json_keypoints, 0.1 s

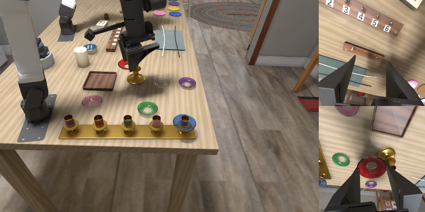R 339 -202 108, 13 3 -99, -24 97 0, 63. L 397 296 113, -2 1 -100, -1 100 1, 75. Camera 325 -802 471, 15 72 -68, 99 -17 4
{"right": {"points": [324.0, -206.0, 226.7, 349.1, -242.7, 107.8, 329.2, -162.0, 107.8]}, "left": {"points": [400.3, 295.7, 233.2, 396.7, 343.9, 113.5, 398.0, 248.9, 113.0]}}

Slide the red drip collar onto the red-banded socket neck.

{"right": {"points": [306.3, -240.6, 226.7, 325.9, -278.5, 107.7, 317.4, -199.5, 107.7]}, "left": {"points": [400.3, 295.6, 233.2, 396.7, 343.7, 113.5, 397.9, 248.7, 113.0]}}
